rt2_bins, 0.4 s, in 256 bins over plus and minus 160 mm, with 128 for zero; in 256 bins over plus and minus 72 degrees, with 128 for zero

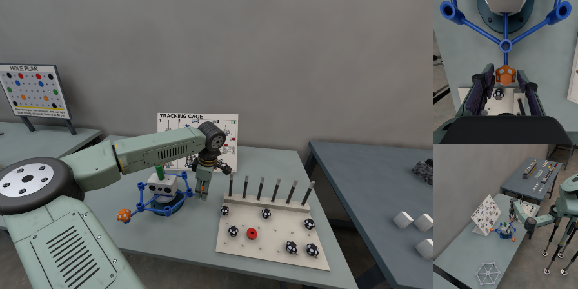R 661 -74 96, 6 13 -99, 92 -40 0, 45. Base. Camera 242 -22 581, 81 -21 -55, -25 -97 0

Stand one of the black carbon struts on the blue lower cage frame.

0 128 127 131 128 128 128 149 128 128 128
